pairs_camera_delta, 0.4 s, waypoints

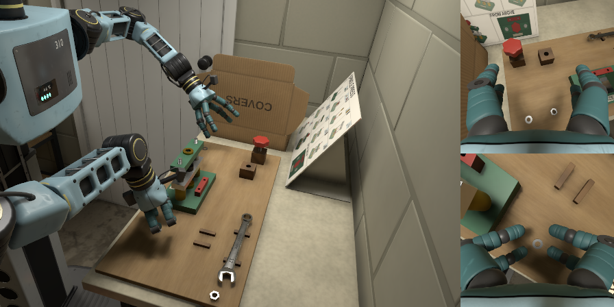R -153 161 779, 26 76 60, 33 52 -79, 29, tips 19 -23 109, 19 22 108, -19 22 109, -19 -22 109. L -26 -94 1010, 62 79 3, -50 42 -75, 112, tips 19 66 131, 19 -66 131, -19 -65 131, -19 66 131. Base. Camera 1443, 7 -85 -52

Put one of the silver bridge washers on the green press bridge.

R: position x=-2 y=+23 z=+14 grip=-4 thumb thumb_x=+0 thumb_y=+2 thumb_z=+0 index index_x=+0 index_y=-1 index_z=+1 middle middle_x=+0 middle_y=-1 middle_z=+1 ring ring_x=+0 ring_y=+1 ring_z=+1 | L: thumb thumb_x=+0 thumb_y=+0 thumb_z=+0 index index_x=+0 index_y=+0 index_z=+0 middle middle_x=+0 middle_y=+0 middle_z=+0 ring ring_x=+0 ring_y=+0 ring_z=+0 | base forward=+0 left=+0 turn_left=+0.0
